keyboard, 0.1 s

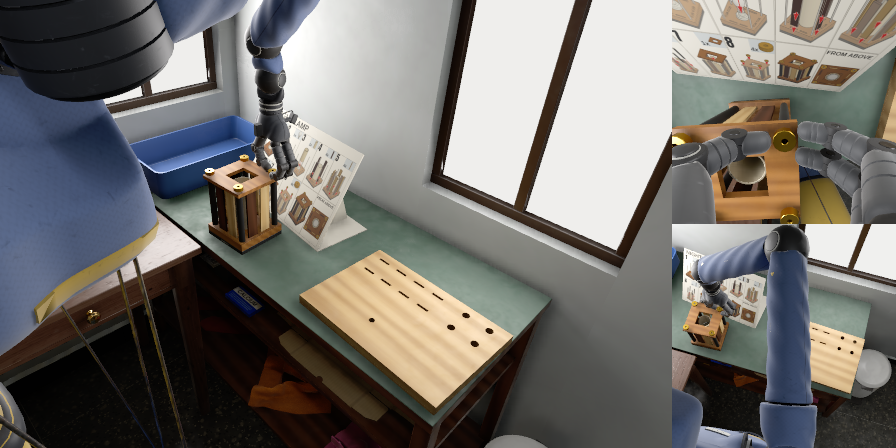R -142 647 1187, 0 100 -1, 67 0 -75, 26, tips 0 -25 159, 15 23 160, -15 23 160. Camera 1611, 3 56 83, 100 -5 0

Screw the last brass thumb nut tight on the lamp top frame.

> q12
